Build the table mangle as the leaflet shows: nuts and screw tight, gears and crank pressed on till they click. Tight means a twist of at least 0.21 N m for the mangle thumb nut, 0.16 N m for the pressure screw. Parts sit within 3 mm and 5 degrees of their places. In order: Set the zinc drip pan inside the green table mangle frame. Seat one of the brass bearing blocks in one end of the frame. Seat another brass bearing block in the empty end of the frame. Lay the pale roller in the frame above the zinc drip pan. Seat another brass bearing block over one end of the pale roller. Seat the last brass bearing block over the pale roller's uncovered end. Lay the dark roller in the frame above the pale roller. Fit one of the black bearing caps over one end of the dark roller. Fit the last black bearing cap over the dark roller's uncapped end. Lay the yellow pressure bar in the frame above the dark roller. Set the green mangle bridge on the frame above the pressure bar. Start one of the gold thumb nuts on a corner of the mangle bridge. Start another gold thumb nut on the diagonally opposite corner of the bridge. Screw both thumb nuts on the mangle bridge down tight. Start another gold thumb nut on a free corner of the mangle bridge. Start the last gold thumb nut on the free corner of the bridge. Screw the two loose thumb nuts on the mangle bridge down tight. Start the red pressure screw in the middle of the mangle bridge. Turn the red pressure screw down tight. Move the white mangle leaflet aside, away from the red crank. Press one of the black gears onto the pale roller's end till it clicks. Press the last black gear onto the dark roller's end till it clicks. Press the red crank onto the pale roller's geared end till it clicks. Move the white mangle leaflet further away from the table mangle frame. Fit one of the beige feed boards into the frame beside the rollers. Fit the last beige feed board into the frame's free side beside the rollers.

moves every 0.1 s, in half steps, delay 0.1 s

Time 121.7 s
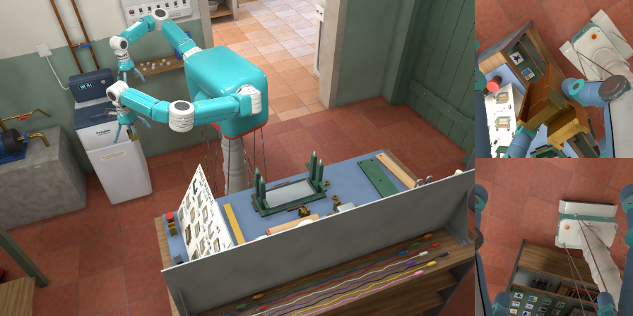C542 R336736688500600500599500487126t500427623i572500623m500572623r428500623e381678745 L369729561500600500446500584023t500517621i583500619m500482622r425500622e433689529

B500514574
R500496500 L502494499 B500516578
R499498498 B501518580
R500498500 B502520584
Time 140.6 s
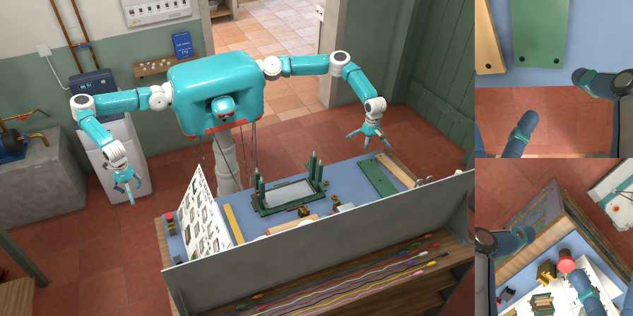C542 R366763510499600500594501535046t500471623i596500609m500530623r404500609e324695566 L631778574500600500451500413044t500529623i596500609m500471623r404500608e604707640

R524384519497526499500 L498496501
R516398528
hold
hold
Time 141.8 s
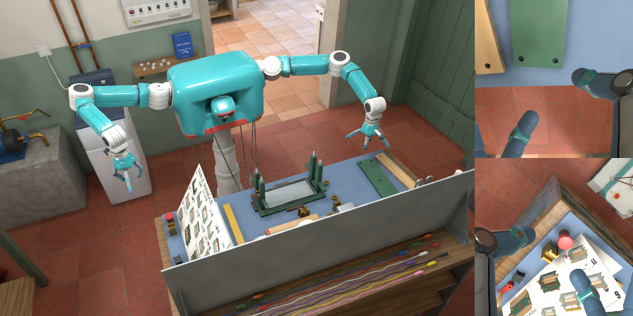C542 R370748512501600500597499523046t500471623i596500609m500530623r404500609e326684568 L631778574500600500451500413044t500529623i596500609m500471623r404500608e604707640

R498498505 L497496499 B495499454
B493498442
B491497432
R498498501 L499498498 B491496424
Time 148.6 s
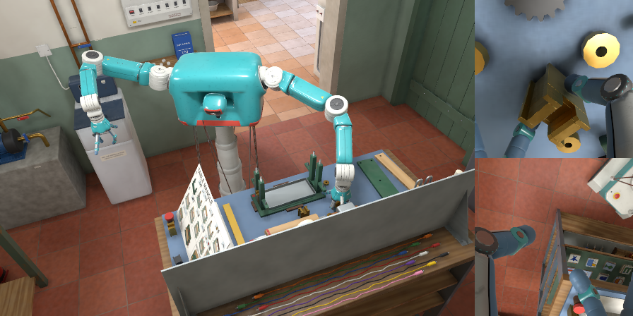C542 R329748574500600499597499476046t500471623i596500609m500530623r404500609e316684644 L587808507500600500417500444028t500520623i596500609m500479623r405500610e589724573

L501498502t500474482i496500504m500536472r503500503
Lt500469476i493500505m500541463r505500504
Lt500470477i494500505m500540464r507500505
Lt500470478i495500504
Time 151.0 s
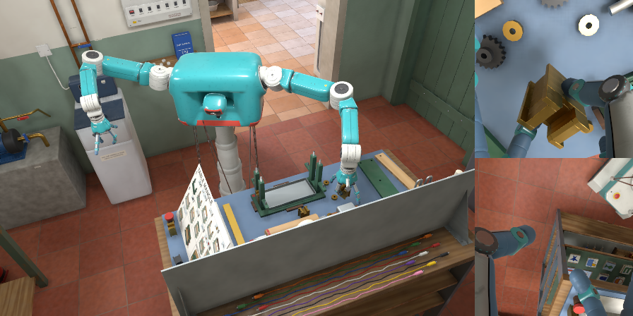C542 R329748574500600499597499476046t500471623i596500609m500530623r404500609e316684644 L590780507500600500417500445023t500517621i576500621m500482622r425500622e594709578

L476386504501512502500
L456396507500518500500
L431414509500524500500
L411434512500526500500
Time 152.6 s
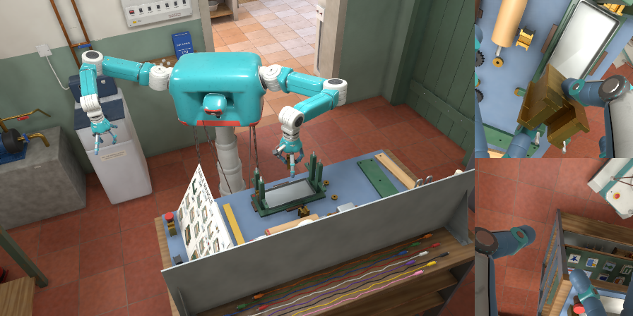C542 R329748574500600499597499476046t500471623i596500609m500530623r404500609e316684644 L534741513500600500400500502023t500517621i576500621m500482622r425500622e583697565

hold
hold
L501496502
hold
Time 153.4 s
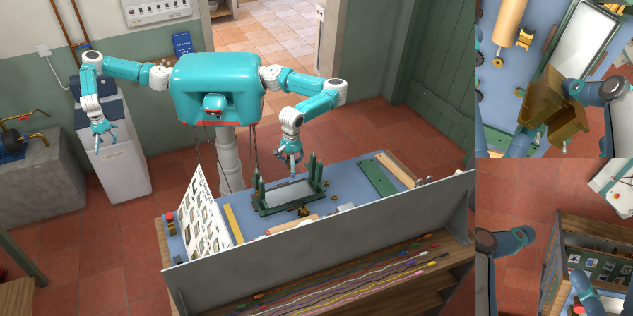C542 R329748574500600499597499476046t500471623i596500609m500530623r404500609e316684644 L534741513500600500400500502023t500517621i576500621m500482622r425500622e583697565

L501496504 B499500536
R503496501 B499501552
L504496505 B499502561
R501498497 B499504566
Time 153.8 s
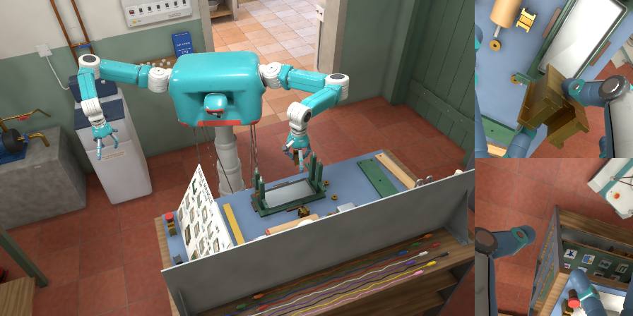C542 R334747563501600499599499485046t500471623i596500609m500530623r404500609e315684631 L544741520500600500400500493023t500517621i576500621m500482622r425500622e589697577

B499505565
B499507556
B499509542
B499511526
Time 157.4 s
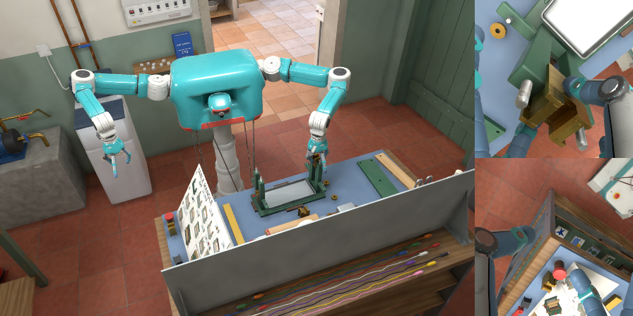C542 R353747536501600499600499507046t500471623i596500609m500530623r404500609e318684598 L566768541502600501404502471024t500518623i575500622m500481622r425500622e597709606

L475516494t500493497m500516493
L475512494t500500499m500508497
L475510496499502504500t500506502m500503499
L482508496496502512500t500508502m500504498
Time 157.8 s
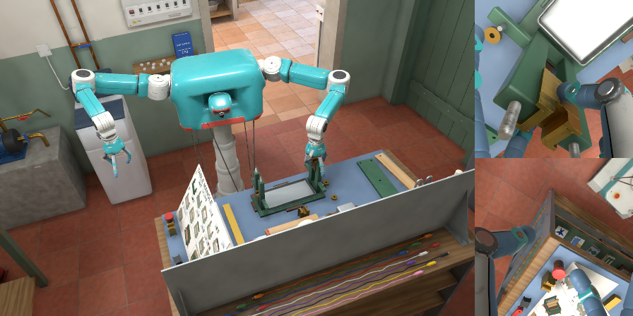C542 R353747536500600499600500507046t500471623i596500609m500530623r404500609e318684598 L563773541502600501404503471026t500513620i575500622m500473624r425500622e596712604

L491508499493500522500t500505502m500508498
L499506503491500529500t500504501m500510497
L503504503489500536500t500507501i505500498m500507497r495500498
L503502503488500538500t500508501i512500494r489500494
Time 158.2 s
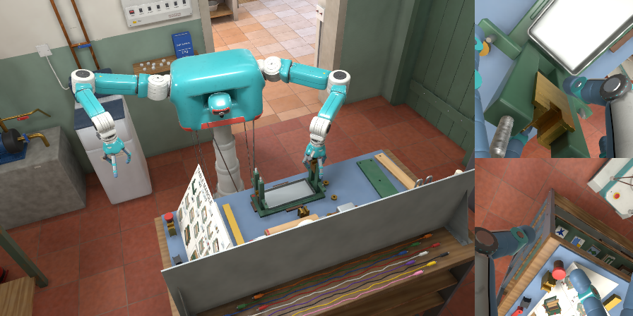C542 R353747536501600499600499507046t500471623i596500609m500530623r404500609e318684598 L562775540489599497405489471040t500520622i575500622m500466625r425500622e598713607

L501502504488500538500t500507500i512500493m500507496r488500494
L501504504487500536500t500506500i509500494m500505497r489500493
L506506504489500536500t500505500i510500492m500498500r489500492
L508508504490500537500t500504500i510500492m500495501r491500493
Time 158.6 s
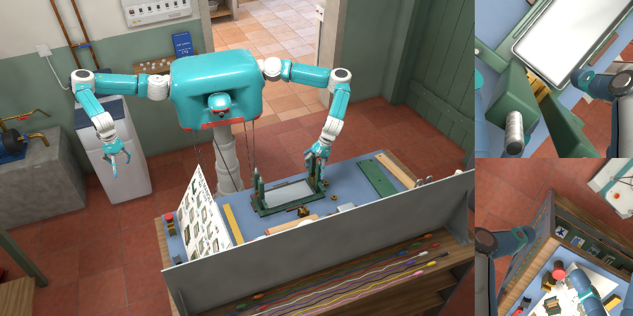C542 R353748536501600499600499507046t500471623i596500609m500530623r404500609e318684598 L562776540462592489412461473043t500528623i586500617m500473622r414500616e601716616

L510512503487500536500i510500492r493500494
L510516505488500534500i506500495m500497501
L510520505490500533500r498500498
L510524505492500530500i503500497
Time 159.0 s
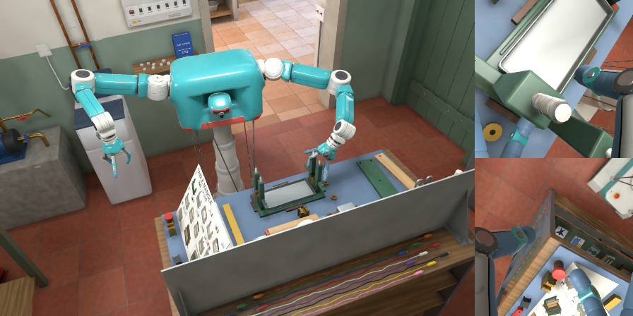C542 R353748536501600499600499507046t500471623i596500609m500530623r404500609e318684598 L563779541440578481426437477051t500532623i593500611m500468623r405500609e602723622

L508526504492500526500i503500497
L503528503495500515500
L501532504
L501530502
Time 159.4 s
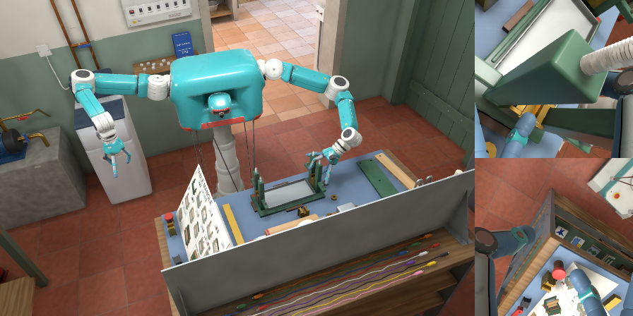C542 R353748536501600499600499507046t500471623i596500609m500530623r404500609e318684598 L565784541427564477439423481052t500532623i594500611m500467623r404500609e601731624

L503528501
L503522501
L499520503m500494502
L496516501m500489503
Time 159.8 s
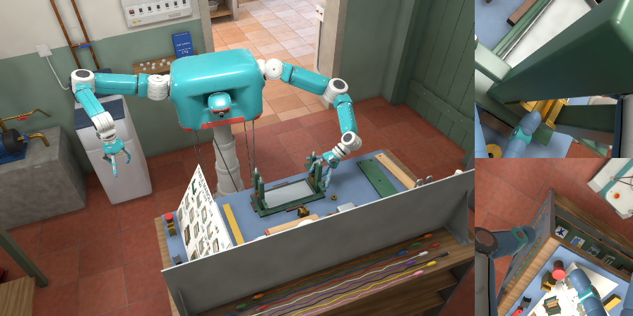C542 R353747537501600499600499507046t500471623i596500609m500530623r404500609e318684598 L565790542427564477439423481044t500532623i594500611m500476620r404500609e600734623

Lm500485504
Lm500482505
Lm500479506
L498506501m500476506
L515502505m500474506
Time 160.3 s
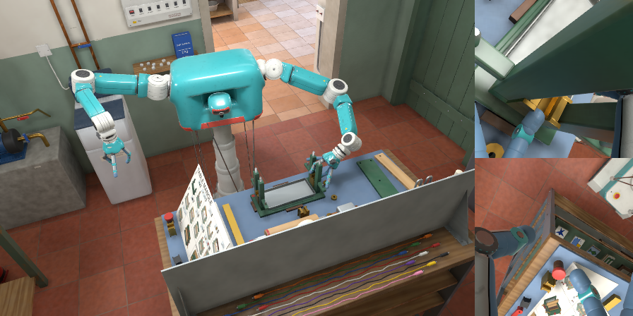C542 R353747537501600499600499507046t500471623i596500609m500530623r404500609e318684598 L566791542427564477438424481040t500532623i594500611m500479619r404500609e600734623

L531490510503500497500m500472506
L534460513505500485500
L531420510506500475500m500503499
L525406510508500470500m500512498
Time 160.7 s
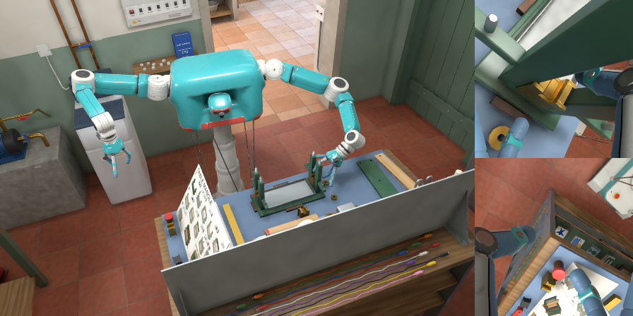C542 R353748536501600500600499507046t500471623i596500609m500530623r404500609e318684598 L571787543430568479435427480065t500532623i594500611m500454625r404500609e601730624

L520410508511500471500m500513498e512422504
L515430507509500476500m500508499
L512450504505500483500
L506472504503500490500
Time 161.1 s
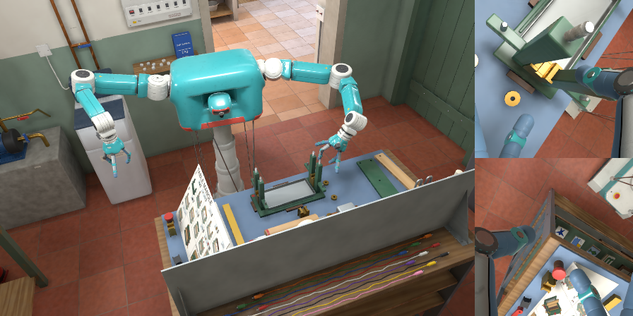C542 R353748536501600499600499507046t500471623i596500609m500530623r404500609e318684598 L576770545446582483421443476054t500532623i594500611m500465623r404500609e604715626

hold
hold
hold
L500498500t500502501i502500498m500498500r500500501
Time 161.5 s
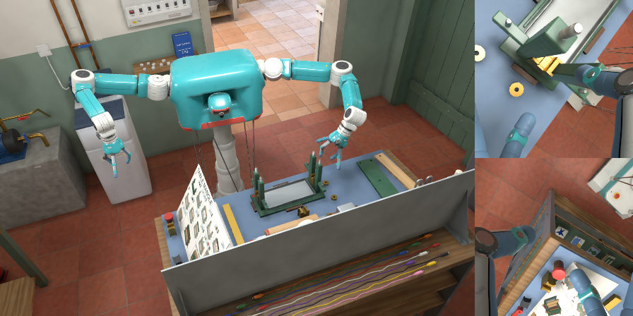C542 R353748536501600499600499507046t500471623i596500609m500530623r404500609e318684598 L577767545450585484419447475052t500532623i594500611m500467623r404500609e604712626

Lt500512503i497500502m500489502r506500505
Lt500523504i488500508m500474503r515500511
Lt500533500i482500510m500465500r521500513
Lt500529497i484500508m500470497r518500510
Lt500519496r512500506
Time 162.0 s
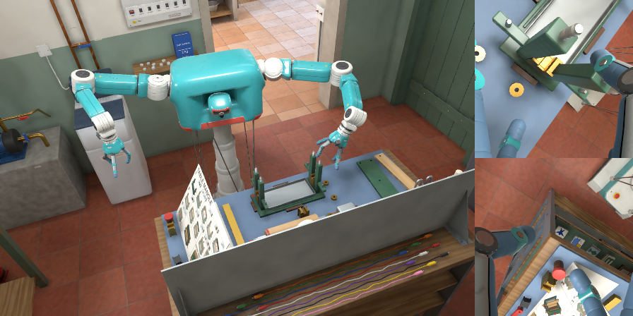C542 R353748536501600499600499507046t500471623i596500609m500530623r404500609e318684598 L577767545449585484419447475095t500554627i583500619m500446627r416500617e604712626

Lm500492498
hold
hold
hold
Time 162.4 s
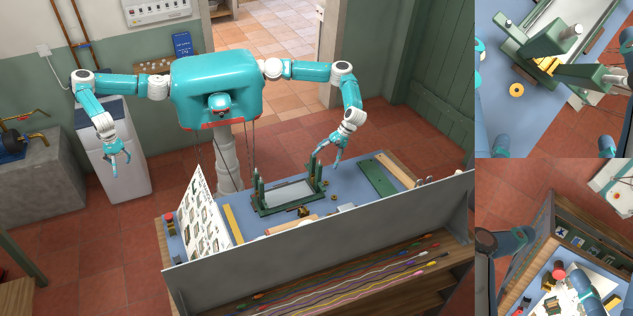C542 R353748536501600499600499507046t500471623i596500609m500530623r404500609e318684598 L577767545449585484419447475126t500572623i573500623m500427623r427500623e604712626

L495490504509488497500t500489500i491500500m500508500r509500500
L491478505518472492500t500487500i488500500m500512500r512500500
L486468507527456486500t500488500i488500500r511500500
L482462508532444482500t500492500i489500500m500510500r511500500
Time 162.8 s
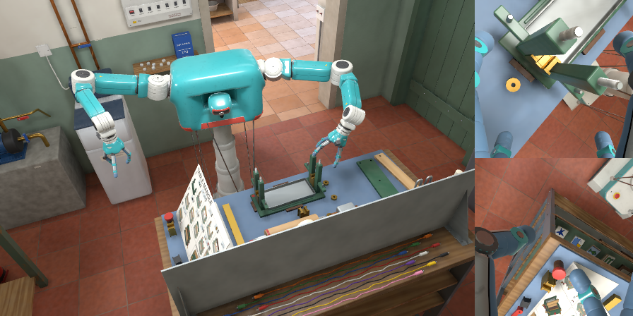C542 R353748536501600499600499507046t500471623i596500609m500530623r404500609e318684598 L576765546453587486420452464117t500564623i565500624m500434624r435500624e604710626

L481458511533438480500t500494500i490500500m500510500r510500500
L481456511533434478500t500495500i496500500m500504500r504500500
L479456512528430477500t500495500i496500500m500503500r504500500
L478458510524430477500t500501500r501500500
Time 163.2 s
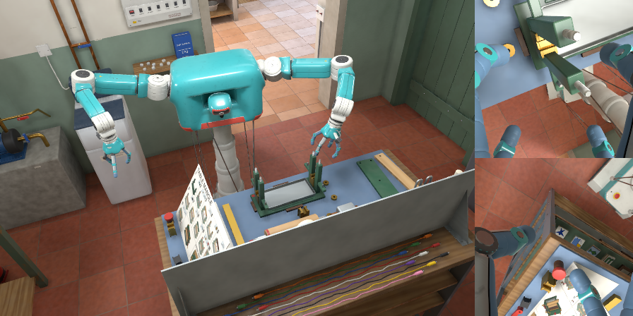C542 R353748536501600499600499507046t500471623i596500609m500530623r404500609e318684598 L573757548472596491441476423097t500555623i554500623m500445624r446500623e604703623

L480458509519432476500t500501501i491500500m500508500r509500500
L482462510515436478500t500501500i499500500m500502500r502500500
L486470509510448482500t500497500i496500500m500504500r504500500
L489478506507464485500t500489499i489500499m500511499r511500499
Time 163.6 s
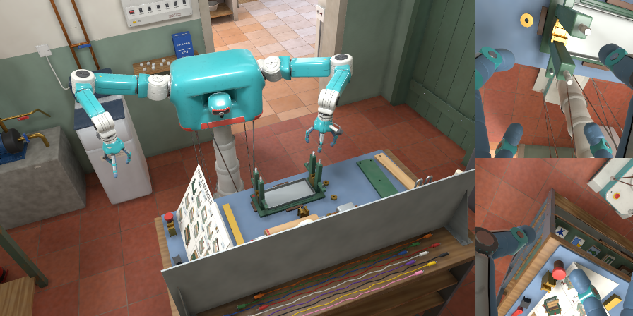C542 R353748536501600499600499507046t500471623i596500609m500530623r404500609e318684598 L569749550493600497483496402093t500555624i549500623m500449624r451500623e602699618

L495488504504480492500t500498500i502500500m500499500r498500500
L498494501
Lm500494500
hold
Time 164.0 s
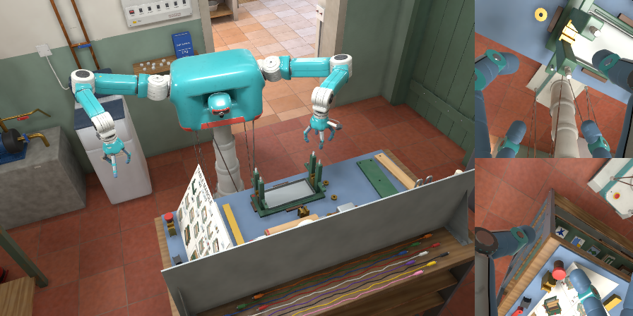C542 R353748536501600499600499507046t500471623i596500609m500530623r404500609e318684598 L568746550500600500501500400086t500550624i548500623m500451624r452500624e601698615

B500500499
B500500492
B500500479
B499500463
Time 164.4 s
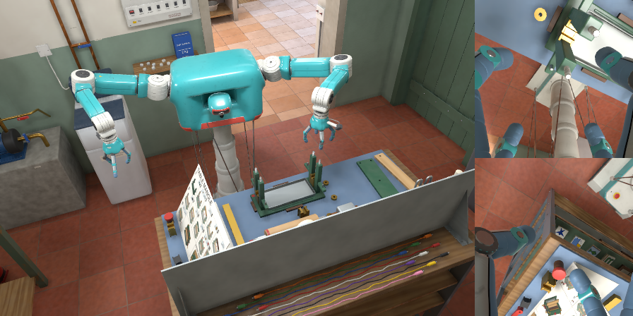C542 R352748537501600499600499507046t500471623i596500609m500530623r404500609e318684599 L568746550500600500500500400090t500552624i551500623m500449623r449500624e601698615

R498498505 B499499449
R497498503 L498498501 B499497440
R498498501 L497498497 B499496432
B499495426
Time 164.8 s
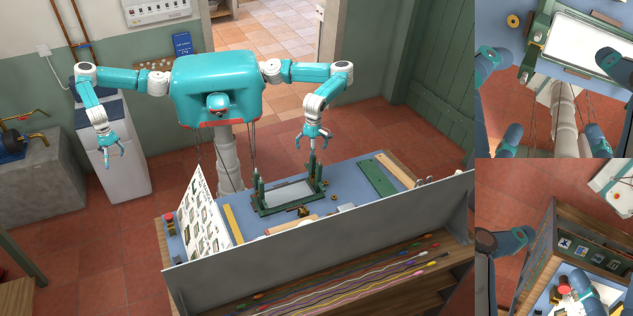C542 R341747552500600499600499494046t500471623i596500609m500530623r404500609e315684618 L556746537500600500487500401090t500552624i551500623m500449623r449500624e597698596

B499493426
L500498500 B499491431
B499489437
B499488445
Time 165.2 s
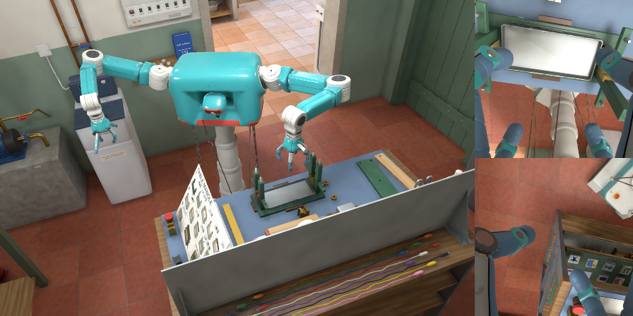C542 R327747579500600499596499473046t500471623i596500609m500530623r404500609e316684649 L534746519500600500467500406090t500552624i551500623m500449623r449500624e587698568

R500498500 B500486457
L503498501 B502484469
hold
R501498496 L503498501
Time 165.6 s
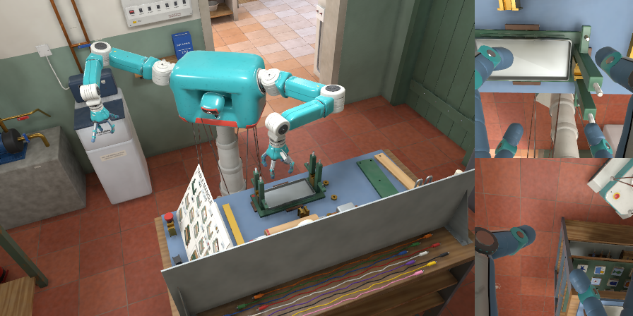C542 R322747597500600499592499461046t500471623i596500609m500530623r404500609e319684667 L519746510500600500455500411090t500552624i551500623m500449623r449500624e578698553

L503498503
hold
R499498503
L500498500
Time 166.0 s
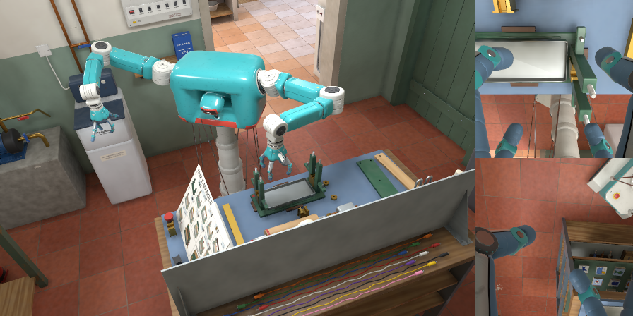C542 R322747597500600499592499460046t500471623i596500609m500530623r404500609e320684668 L519746510500600500454500411090t500552624i551500623m500449623r449500624e578698552

hold
hold
hold
hold
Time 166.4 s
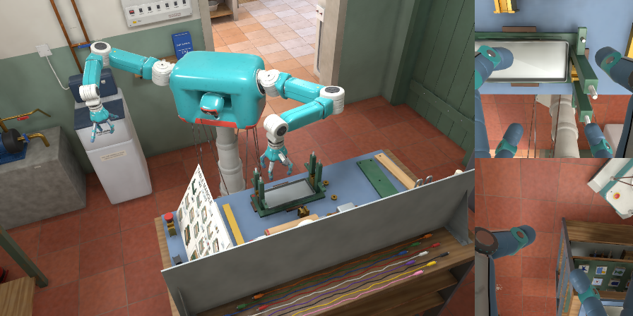C542 R322748596500600499592499461046t500471623i596500609m500530623r404500609e319684667 L519746510500600500454500411090t500552624i551500623m500449623r449500624e578698553

L505516490 B500500500
L513538476
L521558469
L526572459
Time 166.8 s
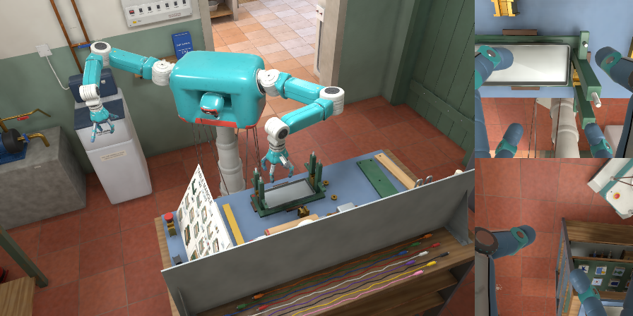C542 R322748596500600499592499461046t500471623i596500609m500530623r404500609e319684667 L521750508500600500454500411090t500552624i551500623m500449623r449500624e578700553

L525582451
L526584448
L530586451
L528584452
